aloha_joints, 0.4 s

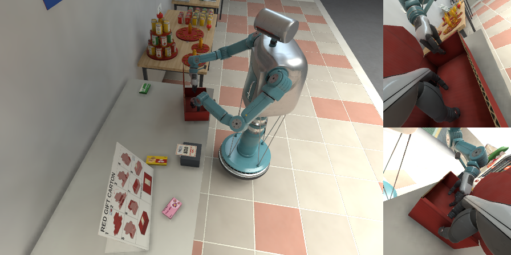R joints 50 30 -46 85 78 -75 -55, 491 -121 835, 1 0 -100, 3 100 0, 1, tips 16 35 124, 17 54 123, 7 46 61. L joints 44 22 -52 91 51 -62 -16, 487 38 797, 1 0 -100, -46 89 0, 33, tips 16 -16 124, 15 -83 125, 6 -44 73. Torso joints 300. Base. Camera 555 1197 1912, -3 -66 -75, -100 0 4
[0.762, 0.382, -0.910, 1.580, 0.884, -1.076, -0.285, 0.34, 0.016, -0.016, 0.124, 0.015, -0.083, 0.125, 0.006, -0.044, 0.073, 0.864, 0.517, -0.803, 1.477, 1.357, -1.313, -0.957, 0.01, 0.016, 0.035, 0.124, 0.017, 0.054, 0.123, 0.007, 0.046, 0.061, 0.300, 0.000, 0.000, 0.000]

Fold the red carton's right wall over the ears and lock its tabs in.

[0.834, 0.336, -0.908, 1.386, 1.016, -1.049, -0.490, 0.43, 0.016, -0.008, 0.125, 0.015, -0.085, 0.126, 0.006, -0.044, 0.072, 0.881, 0.480, -0.799, 1.396, 1.331, -1.281, -0.931, 0.00, 0.017, 0.048, 0.119, 0.018, 0.047, 0.120, 0.007, 0.045, 0.063, 0.300, 0.000, 0.000, 0.000]
